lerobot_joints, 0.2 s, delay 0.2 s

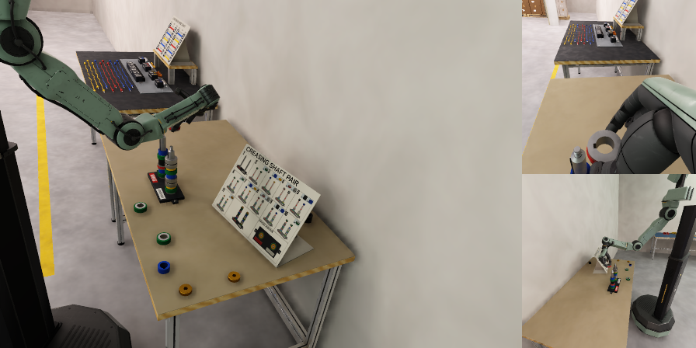R joints -52 36 72 47 -96 -26, 297 579 275, -52 -8 -85, -15 99 0, 26, tips 19 24 149, 19 86 150, 8 53 76, -14 51 68. Torso joints 787. Base. Camera 743 -841 947, -4 86 -51, 98 12 13
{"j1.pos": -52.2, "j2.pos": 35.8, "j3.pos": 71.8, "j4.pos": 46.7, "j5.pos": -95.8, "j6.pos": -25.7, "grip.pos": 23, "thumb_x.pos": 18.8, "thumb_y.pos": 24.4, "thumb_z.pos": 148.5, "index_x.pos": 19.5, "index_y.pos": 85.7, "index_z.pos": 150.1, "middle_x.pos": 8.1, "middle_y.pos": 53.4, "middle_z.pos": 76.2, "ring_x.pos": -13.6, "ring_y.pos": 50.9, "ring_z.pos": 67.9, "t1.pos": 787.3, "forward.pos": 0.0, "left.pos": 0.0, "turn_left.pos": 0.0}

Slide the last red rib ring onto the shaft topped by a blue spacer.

{"j1.pos": -53.1, "j2.pos": 34.2, "j3.pos": 74.2, "j4.pos": 46.5, "j5.pos": -95.6, "j6.pos": -24.4, "grip.pos": 10, "thumb_x.pos": 21.6, "thumb_y.pos": 48.0, "thumb_z.pos": 142.8, "index_x.pos": 22.9, "index_y.pos": 61.6, "index_z.pos": 144.0, "middle_x.pos": 8.1, "middle_y.pos": 53.4, "middle_z.pos": 76.1, "ring_x.pos": -13.6, "ring_y.pos": 50.9, "ring_z.pos": 67.8, "t1.pos": 787.3, "forward.pos": 0.3, "left.pos": 0.0, "turn_left.pos": 0.0}
